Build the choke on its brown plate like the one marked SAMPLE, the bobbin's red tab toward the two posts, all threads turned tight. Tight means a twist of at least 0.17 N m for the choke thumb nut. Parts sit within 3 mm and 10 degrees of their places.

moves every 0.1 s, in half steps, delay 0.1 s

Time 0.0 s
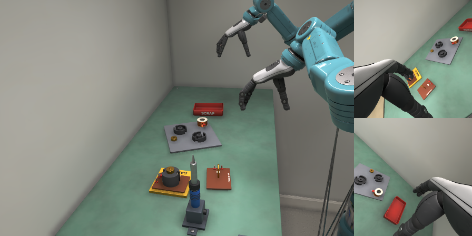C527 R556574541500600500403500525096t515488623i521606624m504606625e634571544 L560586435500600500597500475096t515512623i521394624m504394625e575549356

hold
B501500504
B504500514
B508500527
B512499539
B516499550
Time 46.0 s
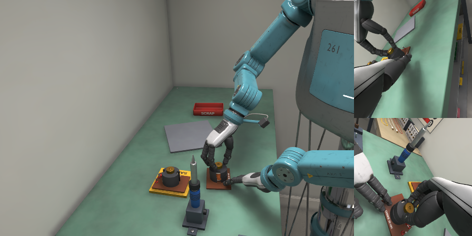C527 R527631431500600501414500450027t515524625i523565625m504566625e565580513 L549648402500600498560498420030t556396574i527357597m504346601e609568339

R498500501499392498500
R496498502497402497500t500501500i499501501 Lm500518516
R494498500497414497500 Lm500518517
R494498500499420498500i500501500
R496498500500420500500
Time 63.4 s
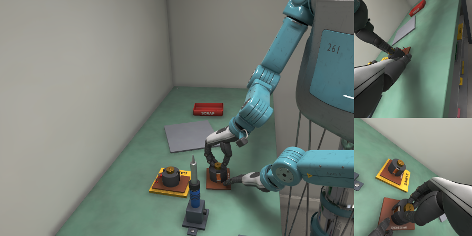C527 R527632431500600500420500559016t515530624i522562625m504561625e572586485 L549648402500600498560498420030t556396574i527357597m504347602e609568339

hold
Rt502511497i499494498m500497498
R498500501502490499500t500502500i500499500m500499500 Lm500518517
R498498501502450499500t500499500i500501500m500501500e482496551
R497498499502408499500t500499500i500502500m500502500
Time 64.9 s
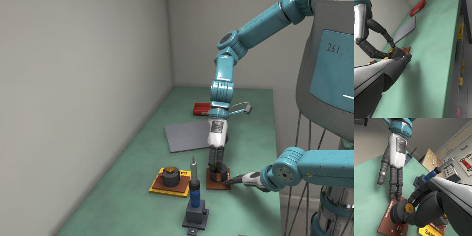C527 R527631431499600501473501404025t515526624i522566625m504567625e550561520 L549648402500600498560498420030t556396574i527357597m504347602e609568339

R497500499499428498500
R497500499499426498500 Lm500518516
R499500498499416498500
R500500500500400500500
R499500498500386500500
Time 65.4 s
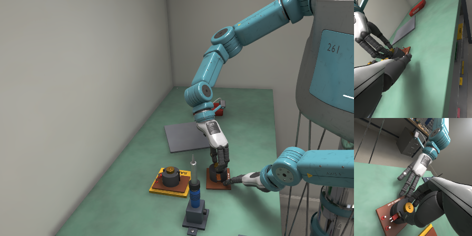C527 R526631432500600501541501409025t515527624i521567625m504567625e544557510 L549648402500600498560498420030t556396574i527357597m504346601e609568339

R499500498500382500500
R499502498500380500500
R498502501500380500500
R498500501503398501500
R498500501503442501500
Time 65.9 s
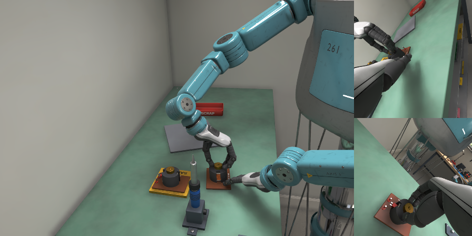C527 R527631431501600499600499493025t515527624i521567625m504567625e543555478 L549648402500600498560498420030t556396574i527357597m504346601e609568339

hold
Lm500518517
hold
Rt500503500i500497500m500496500
R497504499t500504500i500496500m500495500
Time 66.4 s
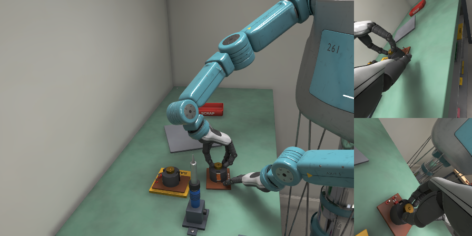C527 R527631432501600500598500518026t515526624i521567625m504567625e545554469 L549648402500600498560498420030t556396574i527357597m504346602e609568339

R496504502m500495500
Rt500498500i500496500m500495500
Rt500501500i501500500m500499500 Lm500518516
Rt501508498i500496499m500498499
R498502501501518502500t502516496i500492498m500497498e490498517
R498504501501562502500t502518494i499489496m501495497 Lm500519516
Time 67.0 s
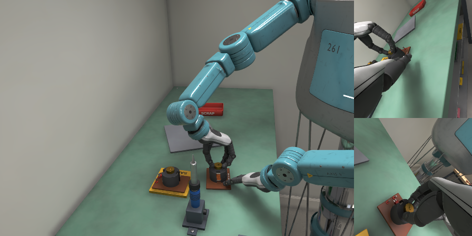C527 R527631432500600500598500518019t515528624i521564625m504562626e546554469 L549648402500600498560498420030t556396574i527357597m504346602e609568339

R498502501500602500500t502517495
R498502501499618498500t502517495m501493498e484516637
R498502501499620498500m500493498
R497502499498622501500 Lm500518516
R497502499498614501500e515498613
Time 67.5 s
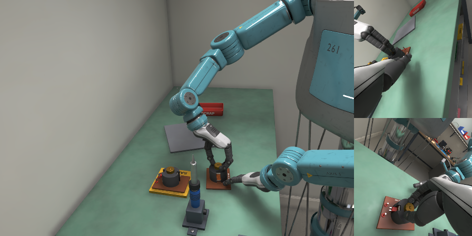C527 R527632432500600501579501438017t514530624i521563625m504562625e542557497 L549648402500600498560498420029t556396574i527357597m504347602e609568339

R498502501498596501500
R496502502498582501500
R498502501499576498500
R498502501499572498500e518510534
R497502499498570501500
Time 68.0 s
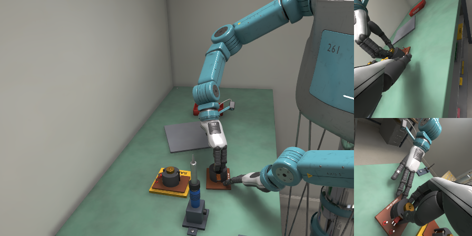C527 R527632432500600501503501400017t515531624i521564625m504562625e545555517 L549648402500600498560498420030t556396574i527357597m504346601e609568339

R497502499498572501500
R497502499500582500500
R497502499500598500500
R496502500501610502500
R496502500501616502500
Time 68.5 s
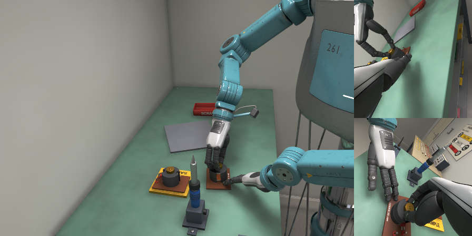C527 R527632431501600500435501424017t515531624i521564625m504562625e555568520 L549648402500600498560498420030t556396574i527357597m504347602e609568339

R496500500501620502500e545564416 Lm501518517
R494500500501622502500
R494500500501620502500
R496500500501620502500e532524380
R496500502503594501500
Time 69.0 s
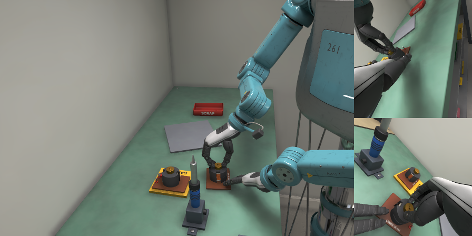C527 R526632431500600499403501522017t515530624i521563624m504561625e568584498 L549648402500600498560498420030t556396574i527357597m504346601e609568339

R498500501503546501500
Lm500518517
R496500502500500500500
Lm500518516
Rt501509498i500495499m500498499 Lm500517516
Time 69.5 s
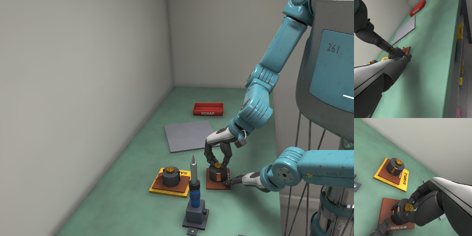C527 R527632431500600500421500561017t515530624i521563624m504561625e571585485 L549648402500600498560498420030t556396574i527357597m505346602e609568339

Rt501500500i500500501m500499500
R496500500500472500500t500499500i500501500m500501500 Lm500518516
R496498500500426500500t500499500i500502500m500502500 Lm500517516
R498498501500392500500t500499500i500503500m500503500e467480609
R500500500502380499500i500502500 Lm500518516
R502502499501378497500t499500499i500499499
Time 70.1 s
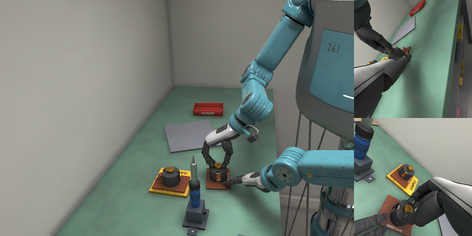C527 R526631431499600500402499520023t516526625i521565625m504563625e567584498 L549648402500600498560498420030t556396574i527357597m505346601e609568339

R502502499499378498500e455440599
R502500499499380498500i500499500 Lm500519516
R502500499498384496500
R502500499498394496500
R500500500497410499500
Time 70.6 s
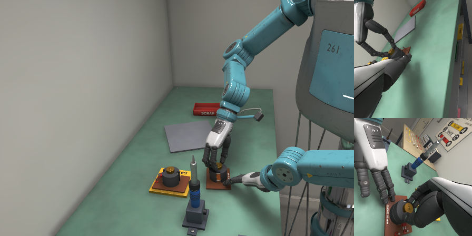C527 R527631431500600502437501422023t515526624i521565625m504564625e555568520 L549648402500600498560498420029t556396574i527357597m504347602e609568339

R498500501497422499500
R496500502499428498500
R496498502499430498500i500498499
R497498499499430498500
R499500498499428498500 L510520492
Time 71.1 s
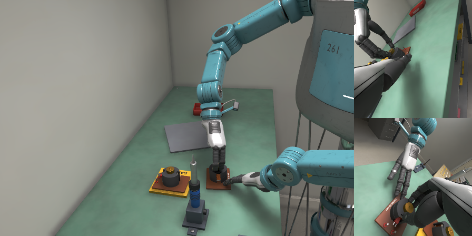C527 R526631432500600501505501400024t515526624i521566625m504564625e545555517 L549648402500600498560498420030t556396574i527357597m504347602e609568339

R500500500500414500500i499497499
R500500500500396500500 Lm500518516
R497500499500384500500i500496500
R498502501500380500500e492488367
R498502501500380500500
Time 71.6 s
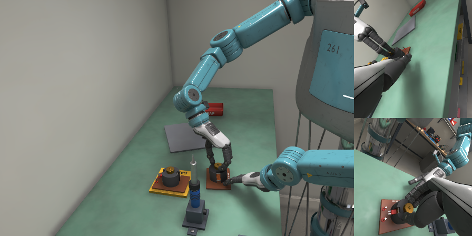C527 R527631431500600500579500438023t515526624i520565624m504564625e542557497 L549648402500600498560498420030t556396574i527357597m504347602e609568339

R496502502500382500500i500497499
R496500502503412501500
R496500502503458501500
Ri500498499
Lm500518517
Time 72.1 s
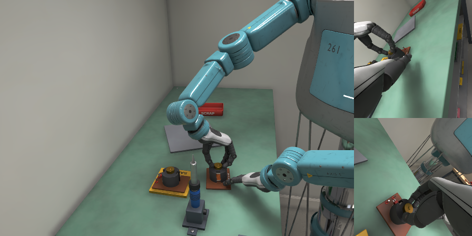C527 R527631431501600499598500518023t515526624i521564625m504564625e545554469 L549648402500600498560498420030t556396574i527357597m504347602e609568339

hold
hold
Ri500499500
R497502499
Lm501518516
hold
